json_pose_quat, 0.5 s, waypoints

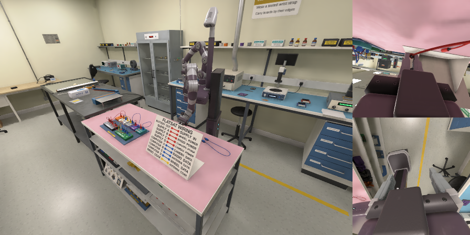R 309 -272 311, 0 0 -100, 0 -100 0, 94. L 70 458 63, 29 76 -58, -94 35 -1, 11. Base. Camera -438 1427 773, 41 -78 -47, -89 -45 -3
{"right": {"position": [0.309, -0.272, 0.311], "rotation": [0.001, 1.000, 0.000, -0.001], "gripper": 0.094}, "left": {"position": [0.070, 0.458, 0.063], "rotation": [0.378, -0.510, 0.728, 0.258], "gripper": 0.011}, "base": [0.000, 0.000, 0.000]}

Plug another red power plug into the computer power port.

{"right": {"position": [0.311, -0.273, 0.311]}, "left": {"position": [0.072, 0.458, 0.064], "rotation": [0.379, -0.510, 0.728, 0.259], "gripper": 0.000}, "base": [0.123, -0.009, -0.187]}
